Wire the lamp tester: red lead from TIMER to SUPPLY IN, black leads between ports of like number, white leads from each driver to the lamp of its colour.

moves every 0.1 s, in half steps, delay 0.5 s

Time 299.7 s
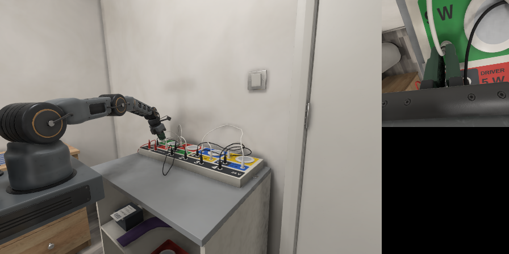C511 R453570540528591529572500430006e416506446

R501534496
R500538493
R500540493
hold
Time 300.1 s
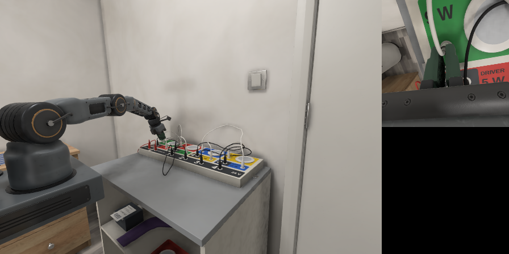C511 R453570540528591530572501430006e416506446

hold
R502520497
R503504500
R503500500
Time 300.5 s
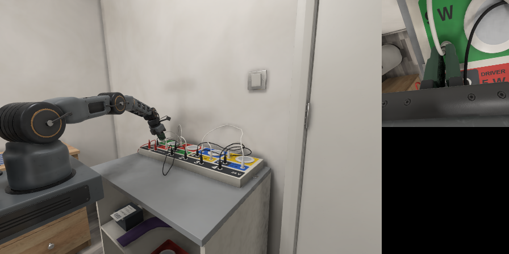C511 R453571540529590532572501430006e416504446

hold
hold
R503500500500500500516
hold
hold
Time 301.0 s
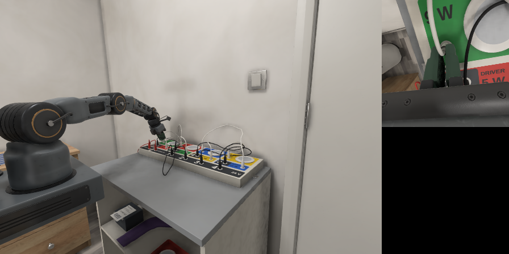C511 R453571539528591530572500430006e416505446

hold
R500500500
hold
R498500499
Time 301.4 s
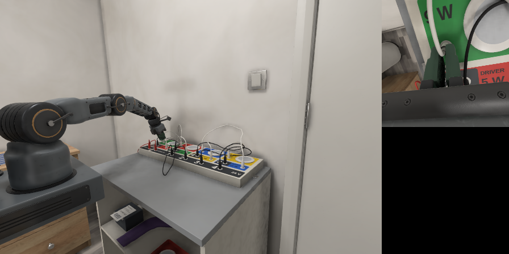C511 R453571539528592529572501430006e416505446

R494496495
R487490488
R485484484
R485486484
R490492490
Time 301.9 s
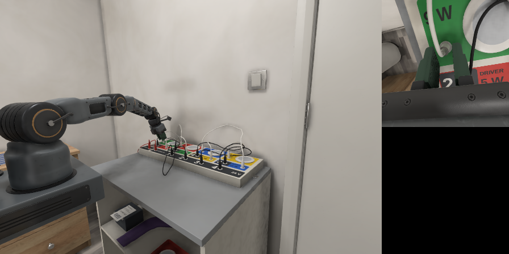C511 R454570539528591529572500430022e416506446

hold
hold
hold
R501486498
